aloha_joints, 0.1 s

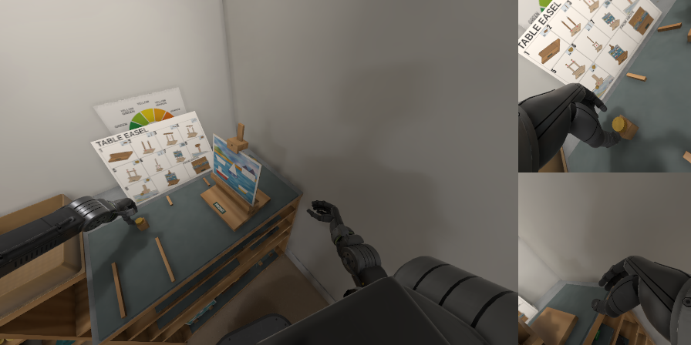R joints -40 8 21 131 -152 19 -109, 380 -322 135, 82 48 -31, 51 -86 -1, 24, tips 13 21 104, 17 57 106, 3 58 105, -11 58 102, -23 60 92. L joints 75 53 -100 87 49 -41 55, 601 283 87, 0 0 -100, -100 3 0, 26, tips 13 -12 105, 13 -66 105, 5 -37 63, -8 -34 55, -18 -33 51. Torso joints 776. Base. Head -20 45. Camera 128 -28 649, 66 -25 -71, -35 -94 0
[1.311, 0.919, -1.745, 1.523, 0.854, -0.714, 0.961, 0.33, 0.013, -0.012, 0.105, 0.013, -0.066, 0.105, 0.005, -0.037, 0.063, -0.008, -0.034, 0.055, -0.018, -0.033, 0.051, -0.695, 0.133, 0.371, 2.282, -2.660, 0.333, -1.906, 0.30, 0.013, 0.021, 0.104, 0.017, 0.057, 0.106, 0.003, 0.058, 0.105, -0.011, 0.058, 0.102, -0.023, 0.060, 0.092, 0.776, 0.000, 0.000, 0.000, -0.357, 0.785]

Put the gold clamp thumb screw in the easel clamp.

[1.307, 0.913, -1.754, 1.514, 0.845, -0.703, 0.971, 0.32, 0.013, -0.013, 0.105, 0.013, -0.065, 0.105, 0.006, -0.037, 0.062, -0.009, -0.034, 0.054, -0.018, -0.033, 0.051, -0.695, 0.133, 0.371, 2.281, -2.660, 0.332, -1.906, 0.30, 0.013, 0.021, 0.104, 0.018, 0.057, 0.106, 0.003, 0.058, 0.105, -0.011, 0.058, 0.102, -0.023, 0.059, 0.092, 0.776, 0.000, 0.000, 0.000, -0.357, 0.785]
